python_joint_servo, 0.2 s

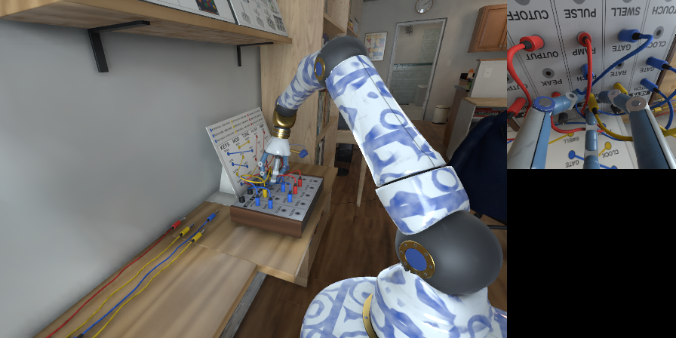R joints 35 41 -10 77 21 67 -115, 506 -311 96, 12 19 -97, 42 88 23, 26, tips 0 -22 147, 17 10 146, -18 10 146. Torso joints 523. Base. Camera 120 356 459, 53 -76 -39, -83 -56 -4
arm.servo_j([0.608, 0.710, -0.167, 1.340, 0.363, 1.169, -2.010])
arm.gripper.move(0.026)
arm.move_thumb(0.000, -0.022, 0.147)
arm.move_index(0.017, 0.010, 0.146)
arm.move_middle(-0.018, 0.010, 0.146)
torso.move(0.523)
base.move(0.000, 0.000, 0.000)

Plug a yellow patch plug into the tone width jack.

arm.servo_j([0.460, 0.688, -0.249, 1.365, 0.212, 1.116, -1.865])
arm.gripper.move(0.023)
arm.move_thumb(0.000, -0.018, 0.147)
arm.move_index(0.016, 0.010, 0.146)
arm.move_middle(-0.016, 0.009, 0.146)
